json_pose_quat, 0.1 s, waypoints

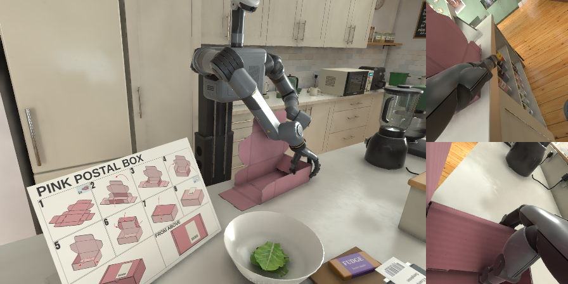R 490 25 949, -5 -3 -100, 31 95 -5, 69, tips 17 1 124, 26 72 125, 6 100 125, -15 70 121. L 318 93 932, 3 -14 -99, -15 98 -15, 27, tips 58 -103 74, 33 -141 99, 6 -153 101, -22 -143 97. Base. Camera 1090 -870 1448, -76 55 -35, 57 82 2
{"right": {"position": [0.490, 0.025, 0.949], "rotation": [0.022, -0.157, -0.987, 0.020], "gripper": 0.069, "thumb": [0.017, 0.001, 0.124], "index": [0.026, 0.072, 0.125], "middle": [0.006, 0.100, 0.125], "ring": [-0.015, 0.070, 0.121]}, "left": {"position": [0.318, 0.093, 0.932], "rotation": [0.011, -0.078, 0.994, -0.072], "gripper": 0.027, "thumb": [0.058, -0.103, 0.074], "index": [0.033, -0.141, 0.099], "middle": [0.006, -0.153, 0.101], "ring": [-0.022, -0.143, 0.097]}, "base": [0.000, 0.000, 0.000]}

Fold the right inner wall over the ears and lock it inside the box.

{"right": {"position": [0.494, 0.027, 0.947], "rotation": [0.012, -0.092, -0.996, 0.009], "gripper": 0.065, "thumb": [0.017, 0.002, 0.124], "index": [0.026, 0.072, 0.124], "middle": [0.006, 0.092, 0.125], "ring": [-0.013, 0.062, 0.121]}, "left": {"position": [0.319, 0.093, 0.932], "rotation": [0.011, -0.081, 0.994, -0.076], "index": [0.033, -0.143, 0.096], "ring": [-0.022, -0.144, 0.096]}}
